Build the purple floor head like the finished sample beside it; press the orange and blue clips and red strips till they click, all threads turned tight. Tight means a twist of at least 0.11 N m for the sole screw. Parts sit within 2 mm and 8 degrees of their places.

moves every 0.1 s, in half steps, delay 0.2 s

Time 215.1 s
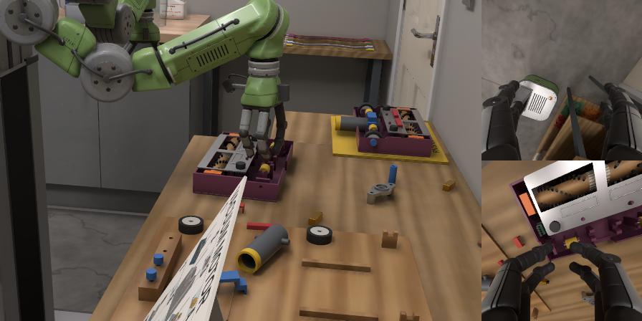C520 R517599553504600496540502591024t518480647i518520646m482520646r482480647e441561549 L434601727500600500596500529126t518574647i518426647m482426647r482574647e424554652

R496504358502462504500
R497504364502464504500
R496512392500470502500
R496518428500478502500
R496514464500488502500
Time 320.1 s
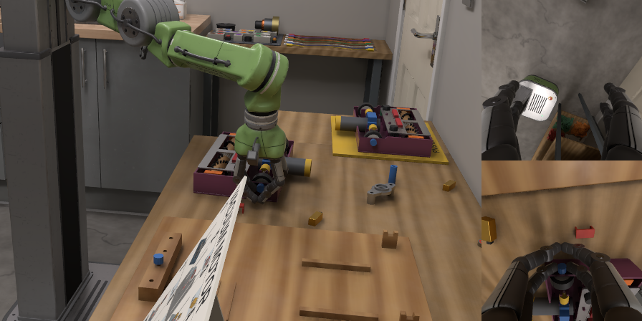C520 R515615543503598519401500517000t518492646i518506646m482514647r482486646e457541582 L442601796500600500596500529126t518574647i518426647m482426647r482574647e432555722

R498492498m500506501r500493501
R498482492m500505500r500494501
R495462490i500502500r500495501
R495448490m500501500r500499500
R496460492m500499500r500501500
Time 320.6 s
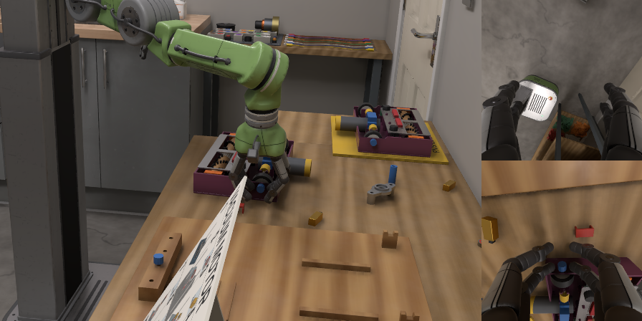C520 R515612542503598519401500517024t518480647i518520647m482521647r482479646e457540582 L442601796500600500596500529126t518574647i518426647m482426647r482574647e432555722

R498484496
Rm500499500
hold
R498494500t500499500i500501500m500501500r500499500
R496472496494500502500
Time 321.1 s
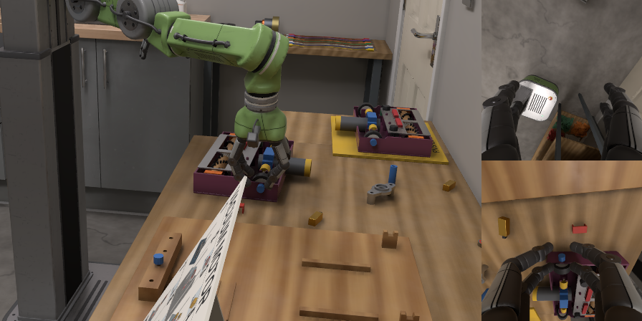C520 R515606541503598519401500517025t518480647i518521647m482520646r482479647e457537581 L442601796500600500596500529126t518574647i518426647m482426647r482574647e432555722

R489450487486502505500
R469458452465504512500
R447482415445506519500
R436498395435506521500
R434500387431506522500
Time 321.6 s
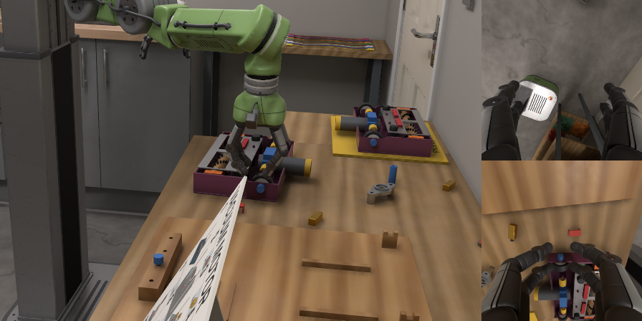C520 R510598532497600500402497519026t518479647i518521647m482521646r482478647e454536585 L442601796500600500596500529126t518574647i518426647m482426647r482574647e432555722

R432502383429506522500
R432504381429506522500
R430506382427506520500
R430504382425504518500
R430506384427504518500
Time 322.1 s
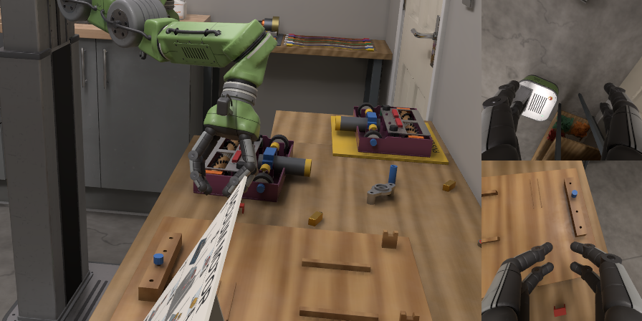C520 R492598500478579443404494529026t518479647i518521647m482521646r482478647e449547588 L442601796500600500596500529126t518574647i518426647m482426647r482574647e432555722

R436508389429502518500
R449516413441500515500
R467520440456498510500
R482514469476498505500
hold
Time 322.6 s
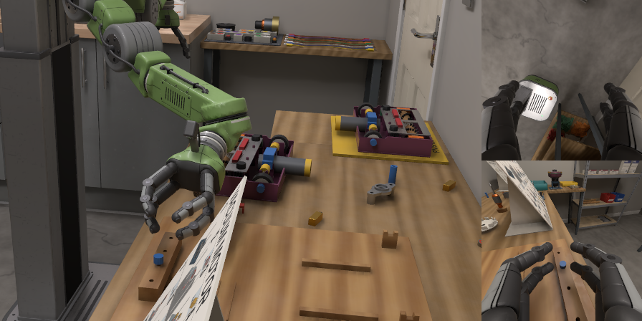C520 R476599471467531411406499534026t518479647i518521647m482521646r482478647e449557582 L442601796500600500596500529126t518574647i518426647m482426647r482574647e432555722

hold
hold
R498522506
R500542508
R500532506
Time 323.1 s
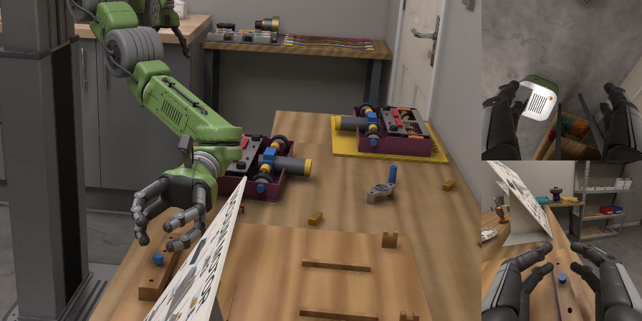C520 R475601469468524409406500533026t518479647i518521647m482521646r482478647e450557581 L442601796500600500596500529126t518574647i518426647m482426647r482574647e432555722

hold
hold
hold
hold
hold
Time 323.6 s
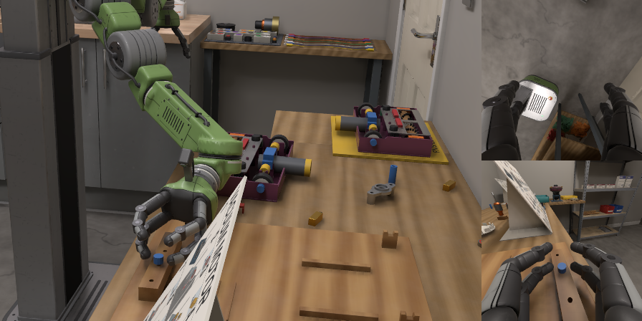C520 R475606470468524409406500533026t518479647i518521647m482521646r482478647e451558580 L442601796500600500596500529126t518574647i518426647m482426647r482574647e432555722

R498500500t500506500i500495500m500495500r500505500
R498502500
Rt500506500i500495500r500505500
Rt500506500i500495500m500495500r500505500
Rt500506500i500495500m500495500r500505500
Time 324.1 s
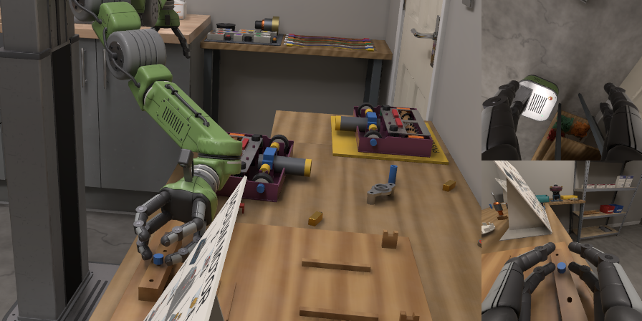C520 R475607470468524409406499533016t518485647i518517647m482517646r482483647e451558580 L442601796500600500596500529126t518574647i518426647m482426647r482574647e432555722

Rt500506500i500495500r500505500
Rt500506500i500495500m500495500r500505500
Rt500506500i500495500m500500499r500500499
Ri500495500m500500499r500500499
Ri500495500
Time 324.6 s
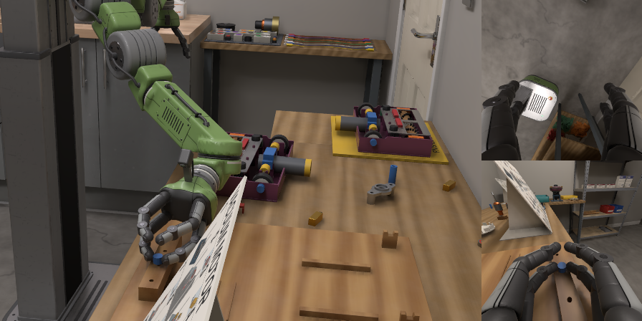C520 R475607470468524409406500533000t518494647i518510647m482514647r482486647e451558580 L442601796500600500596500529126t518574647i518426647m482426647r482574647e432555722

Rt500502499i500497499m500497499r500504499
R500494500t500507496i500490495m500489496r500511496
R498476500t500504498i500495497m500494499r500507498
R498458500
R498448502r500505498
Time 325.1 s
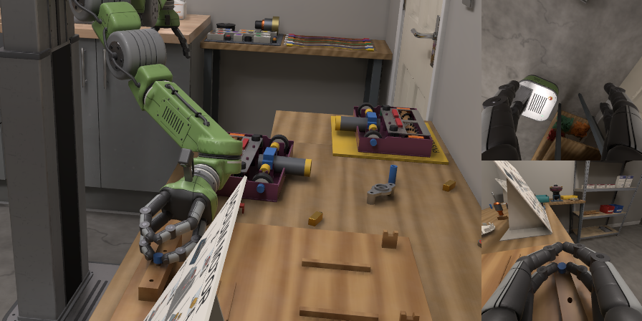C520 R475605469468524409406499533000t518496646i518508647m482513646r482487646e450558581 L442601796500600500596500529126t518574647i518426647m482426647r482574647e432555722

R498446504500500498500m500495498
R503452514500502492500i500496498
R510462532499506482500
R524476569500512466500
R534490602499520450500
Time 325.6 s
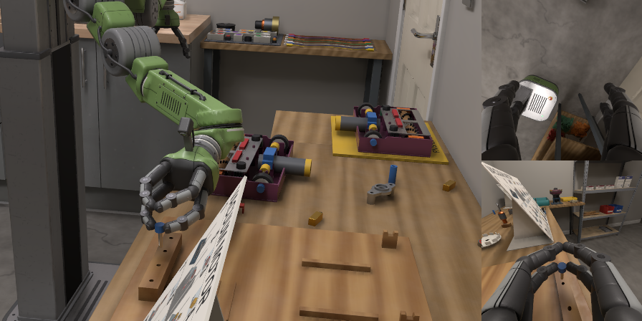C520 R477593473468527409406506535000t518496647i518508646m482514647r482487646e447557586 L442601796500600500596500529126t518574647i518426647m482426647r482574647e432555722

R540496620501524444500
R543496624501528442500t500502498
R543498624501530442500i500496498
R543500624501532442500
R543500624501536444500
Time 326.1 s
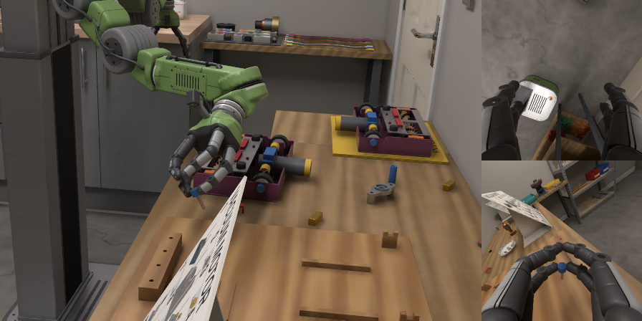C520 R487591504467544416430548553000t518495646i518508646m482514647r482487646e444559600 L442601796500600500596500529126t518574647i518426647m482426647r482574647e432555722

R543498624501538446500
R543498624501540448500
R543498626501542450500
R543498624501544452500
R543498624503546452500
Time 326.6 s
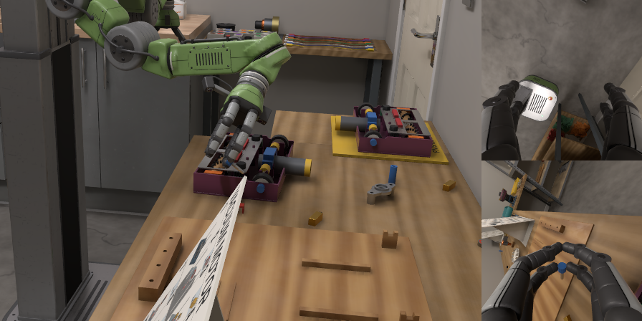C520 R499591538467561428481571568000t518495646i518508646m482514647r482487646e446558607 L442601796500600500596500529126t518574647i518426647m482426647r482574647e432555722

R543498624504550454500
R545498624502552456500
R545500622502552460500
R545498622502552460500i500497499
R545498624502554462500
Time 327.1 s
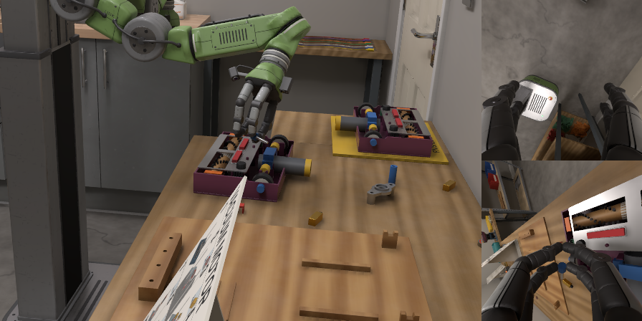C520 R510592572467575443540566564000t518495646i518508646m482514647r482487646e455553613 L442601796500600500596500529126t518574647i518426647m482426647r482574647e432555722

R541498624504556466500
R541496624504558468500
R543498622504560470500
R543500622503560472500
R542506620503560474500
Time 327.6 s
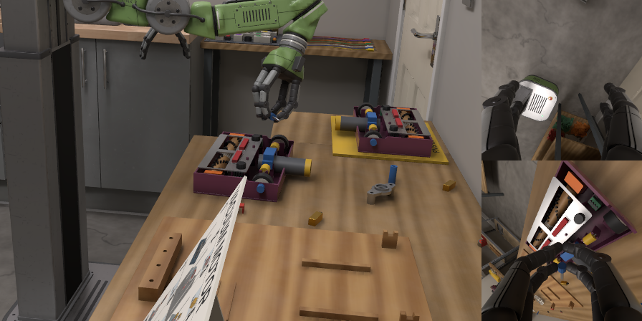C520 R522592606468587461583545532000t518495646i518508646m482514647r482487646e466539621 L442601796500600500596500529126t518574647i518426647m482426647r482574647e432555722

R538532606505562476500
R529562587505558480500
R517574555503542486500e517538513
R510572530503524490500e506522506
R503568512504512494500
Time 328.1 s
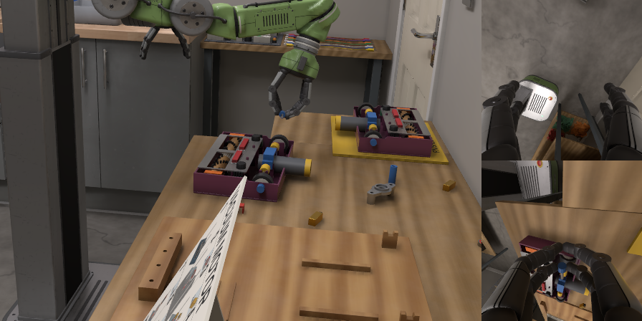C520 R531603632469593478595529487000t518495646i518508646m482514647r482487646e475543628 L443601796500600500596500529126t518574647i518426647m482426647r482574647e432554722

R498556502
R500532498500502498500
hold
R498500498
hold
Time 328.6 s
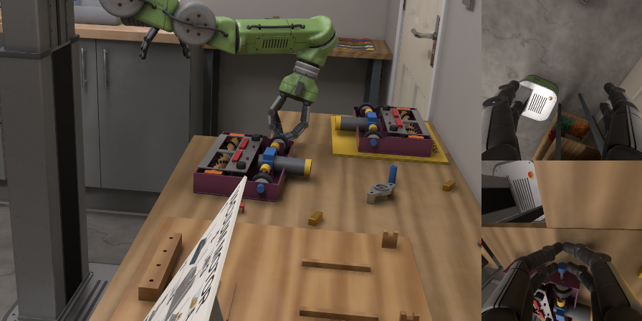C520 R532614634470593481595527482000t518495646i518508646m482514647r482487646e476548629 L442601796500600500596500529126t518574647i518426647m482426647r482574647e432555722

hold
hold
R498500496
R498500494
hold
hold
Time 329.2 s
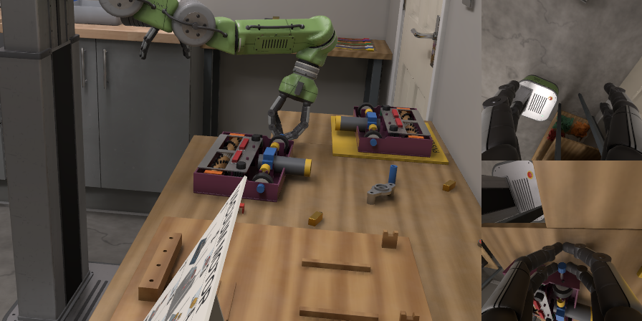C520 R532614633470594481595526482000t518495646i518508646m482514647r482487646e475548628 L442601796500600500596500529126t518574647i518426647m482426647r482574647e432555722

hold
R498498494500498500500
R498498492498494500500
R498500492
R498500494
R498498492
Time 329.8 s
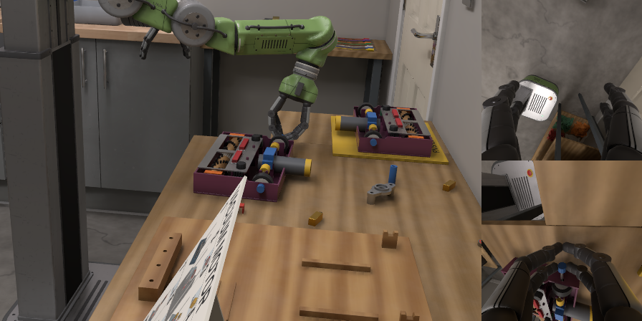C520 R532615632471593479595526485000t518495646i518508646m482514647r482487646e475548628 L442601796500600500596500529126t518574647i518426647m482426647r482574647e432555722

R498498492
R496498494
R496498494
hold
hold
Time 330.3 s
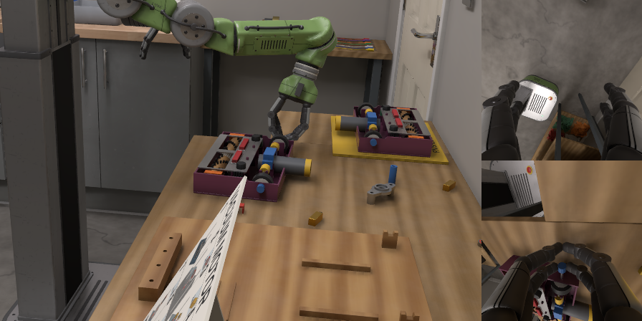C520 R531614631471593479595526485000t518495646i518508646m482514647r482487646e474549628 L442601796500600500596500529126t518574647i518426647m482426647r482574647e432555722

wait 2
R498500496t500502499
R498498492
R495498488
R495498486
R495500484
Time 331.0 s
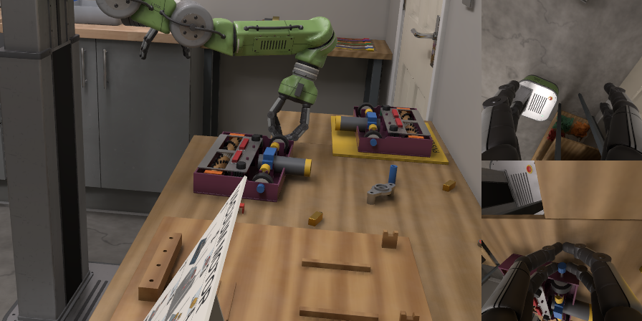C520 R531614629471593479595526485000t518495646i518508646m482514647r482487646e474549627 L442601796500600500596500529126t518574647i518426647m482426647r482574647e432555722

R495498484
R495498484
R495498486
R497500490
R498500494
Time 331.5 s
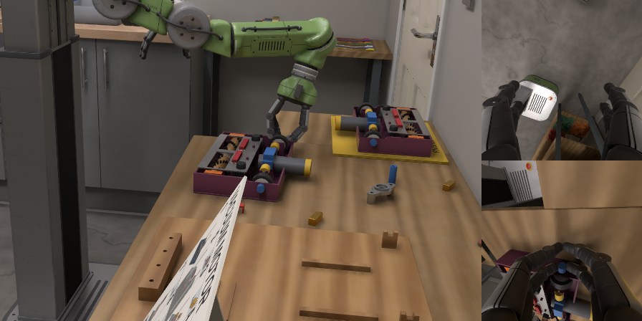C520 R530614625471593479595526485000t518495646i518508646m482514647r482487646e473550625 L442601796500600500596500529126t518574647i518426647m482426647r482574647e432555722

R498498496
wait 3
Rt500501500i500498499m500496499r500504499
R498498496t500494500i500504500m500500499r500500499
Rt500486501i500511501m500505500r500495500
Rt500485500i500513501m500506500r500493500
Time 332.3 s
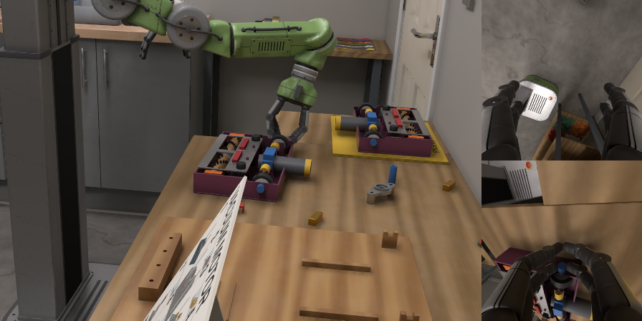C520 R530614625471593479595526485000t518495646i518508646m482514647r482486646e473550625 L442601796500600500596500529126t518574647i518426647m482426647r482574647e432555722

R498494502m500506500r500493500
R498484506i500505500r500493501
R498462508t500499500i500501500m500502500
R501448510r500499500
R500462506r500501500
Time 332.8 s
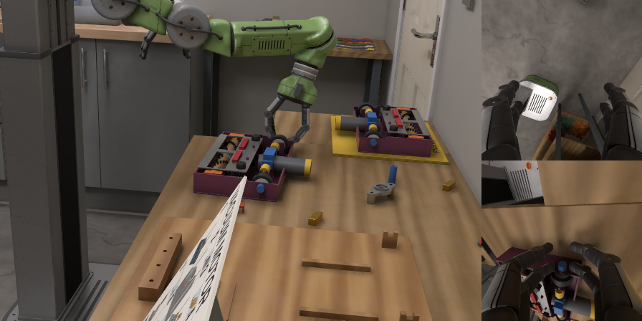C520 R530612626471593479595526485026t518479646i518521647m482521646r482479646e473548625 L442601796500600500596500529126t518574647i518426647m482426647r482574647e432555722

R498486502500500500500
hold
R498498498
hold
R498496498t500497500i500503500m500503500r500497500
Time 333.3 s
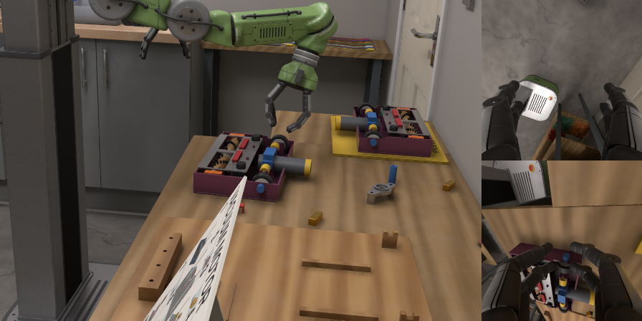C520 R531606627471593479595526485026t518479646i518521647m482521646r482479646e473545626 L442601796500600500596500529126t518574647i518426647m482426647r482574647e432555722

R498476498t500491500i500509500m500509500r500491500
R496454494t500488500i500512500m500512500r500488500
R487438479
R478428459
R469420442
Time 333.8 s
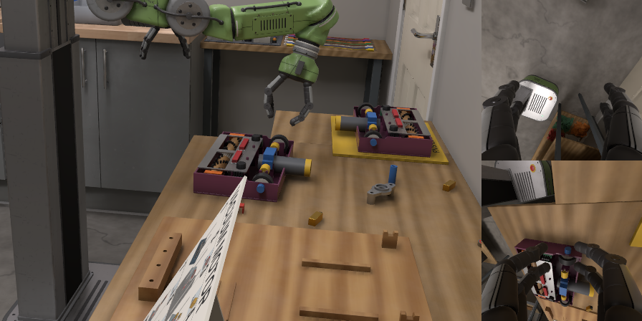C520 R530597625472594479595526485047t518468646i518531647m482531647r482469647e471540625 L442601797500600500596500529126t518574647i518426647m482426647r482574647e432555722

R465420436
R469434444
R478452459
R489474479
R496490492
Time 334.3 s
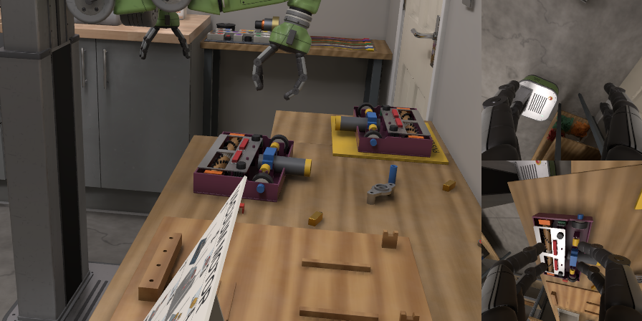C520 R523579611472594480596525485050t518467646i518533647m482533646r482467647e464527619 L442601796500600500596500529126t518574647i518426647m482426647r482574647e432555722

hold
hold
hold
hold
hold
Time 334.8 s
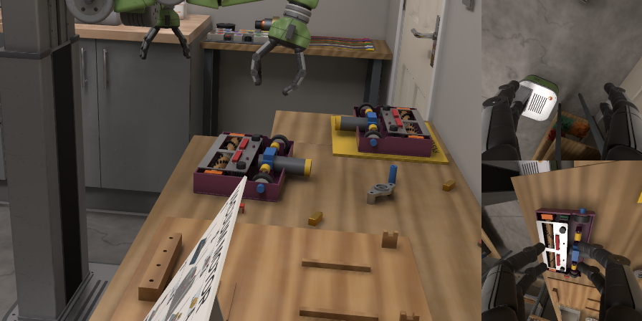C520 R522578611471593479595526485050t518467646i518533647m482533646r482467647e464525619 L442601796500600500596500529126t518574647i518426647m482426647r482574647e432555722

hold
hold
hold
hold
hold
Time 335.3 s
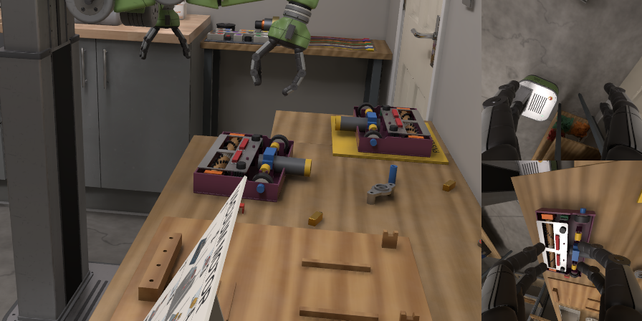C520 R522578611471593479595526485050t518467646i518533647m482533646r482467647e464525619 L442601796500600500596500529126t518574647i518426647m482426647r482574647e432555722

done
